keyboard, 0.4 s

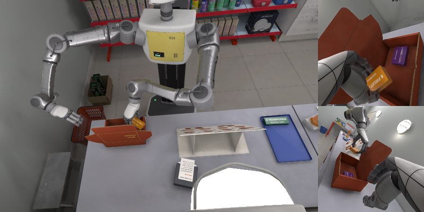R -560 913 476, 39 91 -18, 82 -42 -38, 39, tips 14 23 134, 25 78 135, 7 79 135, -11 79 131. L -215 926 466, 17 98 -9, 59 -2 81, 43, tips 13 -19 134, 25 -78 135, 7 -79 135, -11 -78 132. Base. Camera 1886, -6 85 52, 100 7 0

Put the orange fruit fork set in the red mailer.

R> a1 x1 L> a33 f34 s8 k1 q3 x15 thumb -1 0 0
